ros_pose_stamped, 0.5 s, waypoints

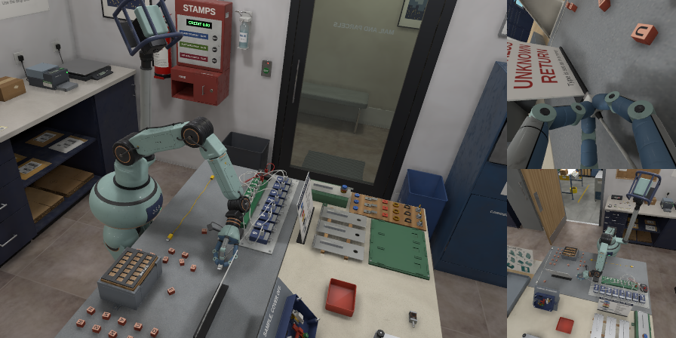R 532 -273 924, 4 -86 -50, -2 50 -86, 5, tips 0 -5 141, 13 2 144, -12 3 145. Base. Camera 879 -1278 2023, -21 82 -53, 95 29 8
pose: {position: {x: 0.5324, y: -0.2730, z: 0.9240}, orientation: {x: -0.018, y: 0.867, z: -0.498, w: 0.013}}
gripper: {position: 0.0045}
thumb: {thumb_x: 0.0000, thumb_y: -0.0047, thumb_z: 0.1413}
index: {index_x: 0.0131, index_y: 0.0021, index_z: 0.1443}
middle: {middle_x: -0.0125, middle_y: 0.0026, middle_z: 0.1447}
base: {forward: 0.0000, left: 0.0000, turn_left: 0.000}

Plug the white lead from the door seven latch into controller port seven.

pose: {position: {x: 0.5324, y: -0.2647, z: 0.9719}, orientation: {x: -0.017, y: 0.878, z: -0.478, w: 0.013}}
gripper: {position: 0.0120}
thumb: {thumb_x: 0.0000, thumb_y: 0.0063, thumb_z: 0.1344}
index: {index_x: -0.0159, index_y: -0.0079, index_z: 0.1243}
middle: {middle_x: 0.0165, middle_y: -0.0084, middle_z: 0.1238}
